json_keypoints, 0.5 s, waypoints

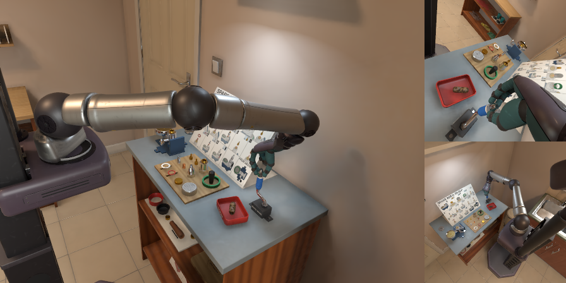R 592 -231 156, 1 -5 -100, -26 96 -5, 12, tips 15 34 124, 23 61 125, 6 61 124, -10 41 57, -22 41 52. Base. Camera -29 -757 713, 53 69 -49, 81 -58 6
{"arm": {"points": [590.1, -224.9, 275.5, 595.9, -246.8, 156.6, 587.4, -215.6, 154.8], "thumb": [15.0, 33.8, 124.3], "index": [23.4, 61.0, 125.4], "middle": [5.9, 61.2, 124.2], "ring": [-9.6, 41.3, 57.2], "little": [-21.6, 41.1, 52.1]}, "base": [0.0, 0.0, 0.000]}

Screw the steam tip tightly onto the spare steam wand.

{"arm": {"points": [597.6, -226.7, 275.6, 583.7, -236.6, 156.4, 600.0, -225.1, 155.2], "thumb": [16.2, 45.7, 120.8], "index": [22.7, 56.8, 123.9], "middle": [5.8, 58.0, 123.6], "ring": [-10.5, 42.0, 55.9], "little": [-21.5, 41.9, 50.7]}, "base": [0.0, 0.1, 0.000]}
